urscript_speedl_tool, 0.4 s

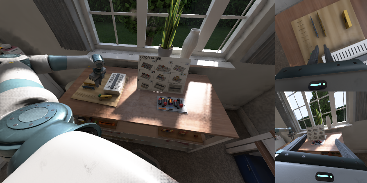R 499 337 -98, -17 7 98, 91 38 13, 128. L -336 562 554, -32 94 12, 42 3 91, 22. Base. Head 30 50. Camera 651, 0 76 65, 100 0 0

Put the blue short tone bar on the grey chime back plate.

speedl(in_tool([0.000, -0.001, 0.000, 0.00, 0.00, 0.00]), a=5) # right
rq_move(0) # right
speedl(in_tool([0.172, -0.033, 0.101, 0.11, 0.08, -0.38]), a=5) # left
rq_move(210) # left
set_base([0.000, 0.000, 0.000])
set_head([0.00, 0.00])
